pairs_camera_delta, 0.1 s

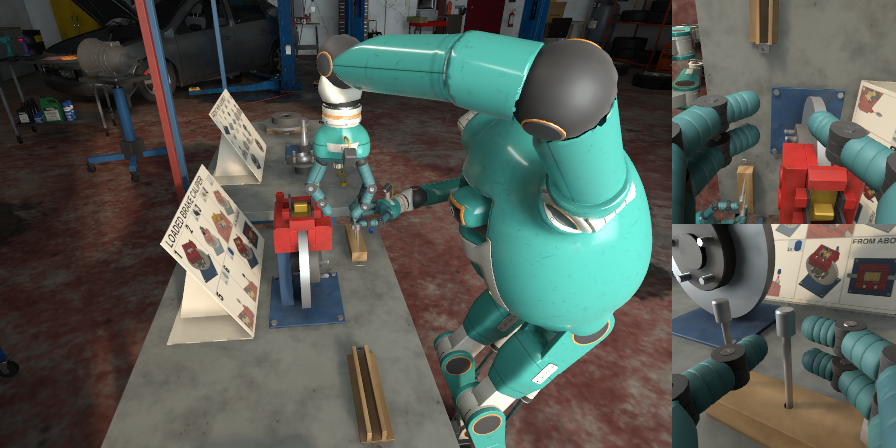R 68 -10 1229, -81 33 -49, -59 -38 72, 21, tips 0 -19 145, 12 19 146, -12 19 146. L 9 -29 707, 0 87 49, -100 5 -8, 30, tips 0 24 145, 12 -23 147, -12 -23 147. Base. Camera 686, -1 -87 -49

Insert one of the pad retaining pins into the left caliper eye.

R: position x=-6 y=+2 z=-3 rotation rx=+0.1 ry=+0.1 rz=+0.0 grip=+1 thumb thumb_x=+0 thumb_y=-2 thumb_z=+0 index index_x=+0 index_y=+0 index_z=+0 middle middle_x=+0 middle_y=+0 middle_z=+0 | L: grip=+1 thumb thumb_x=+0 thumb_y=+0 thumb_z=+0 index index_x=+0 index_y=+0 index_z=+0 middle middle_x=+0 middle_y=+0 middle_z=+0 | base forward=+0 left=+0 turn_left=+0.0
